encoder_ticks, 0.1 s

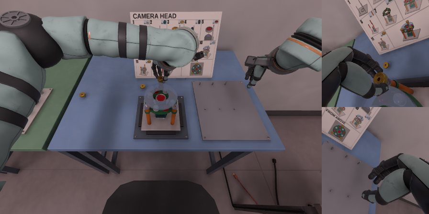R joints 124 90 -113 133 -136 82 -112, 448 -288 203, 0 0 -100, 94 -35 0, 23, tips 13 22 105, 20 57 105, 5 57 105. L joints 105 27 -84 91 109 -122 161, 515 -4 156, 1 0 -100, -83 -56 -1, 19, tips 13 -23 104, 20 -54 105, 5 -54 105. Torso joints 251. Base. Head 0 48. Camera 132 -3 508, 58 0 -82, 0 -100 0
3461,3076,762,3556,504,2984,772,23,13,22,105,20,57,105,5,57,105,3238,2356,1092,3083,3290,663,3878,19,13,-23,104,20,-54,105,5,-54,105,251,0,0,2048,2047,2595

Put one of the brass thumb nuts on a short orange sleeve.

3461,3075,762,3555,504,2985,772,23,13,22,105,20,58,105,5,58,105,3171,2405,1159,3157,3161,728,3678,4,12,-34,101,19,-49,103,5,-48,102,251,0,0,2048,2047,2594
